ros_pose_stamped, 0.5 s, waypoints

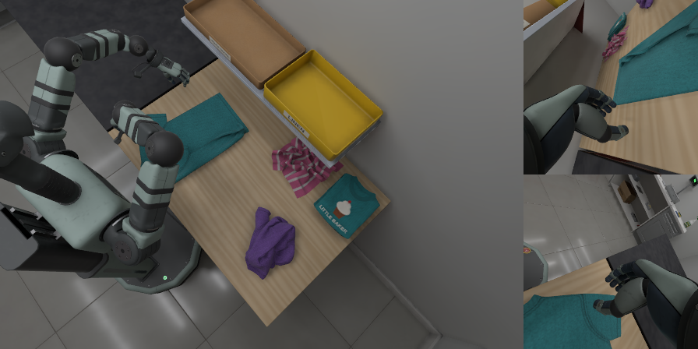R 300 162 934, 3 -17 -99, -20 96 -17, 36, tips 12 16 104, 18 64 105, 3 64 105, -11 64 102. L 585 192 920, 9 -11 -99, -45 88 -14, 36, tips 12 -15 105, 18 -63 105, 3 -64 105, -10 -64 102. Base. Camera 204 -501 1963, 28 17 -95, 65 -76 6
right_pose: {position: {x: 0.2996, y: 0.1621, z: 0.9340}, orientation: {x: -0.101, y: 0.991, z: -0.086, w: 0.008}}
right_gripper: {position: 0.0356}
right_thumb: {thumb_x: 0.0120, thumb_y: 0.0155, thumb_z: 0.1043}
right_index: {index_x: 0.0176, index_y: 0.0637, index_z: 0.1051}
right_middle: {middle_x: 0.0034, middle_y: 0.0637, middle_z: 0.1050}
right_ring: {ring_x: -0.0105, ring_y: 0.0642, ring_z: 0.1023}
left_pose: {position: {x: 0.5853, y: 0.1925, z: 0.9196}, orientation: {x: -0.236, y: 0.969, z: -0.066, w: 0.032}}
left_gripper: {position: 0.0359}
left_thumb: {thumb_x: 0.0122, thumb_y: -0.0151, thumb_z: 0.1045}
left_index: {index_x: 0.0177, index_y: -0.0635, index_z: 0.1054}
left_middle: {middle_x: 0.0034, middle_y: -0.0638, middle_z: 0.1051}
left_ring: {ring_x: -0.0105, ring_y: -0.0641, ring_z: 0.1021}
base: {forward: 0.0000, left: 0.0000, turn_left: 0.000}

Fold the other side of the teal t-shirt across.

right_pose: {position: {x: 0.3001, y: 0.1626, z: 0.9337}, orientation: {x: -0.101, y: 0.991, z: -0.087, w: 0.008}}
right_thumb: {thumb_x: 0.0121, thumb_y: 0.0153, thumb_z: 0.1043}
right_index: {index_x: 0.0175, index_y: 0.0640, index_z: 0.1051}
right_middle: {middle_x: 0.0035, middle_y: 0.0641, middle_z: 0.1050}
right_ring: {ring_x: -0.0105, ring_y: 0.0645, ring_z: 0.1023}
left_pose: {position: {x: 0.5853, y: 0.1931, z: 0.9189}, orientation: {x: -0.236, y: 0.969, z: -0.066, w: 0.032}}
left_gripper: {position: 0.0360}
left_thumb: {thumb_x: 0.0123, thumb_y: -0.0149, thumb_z: 0.1045}
left_index: {index_x: 0.0176, index_y: -0.0631, index_z: 0.1054}
left_ring: {ring_x: -0.0104, ring_y: -0.0644, ring_z: 0.1020}
base: {forward: 0.0065, left: -0.0420, turn_left: 0.161}
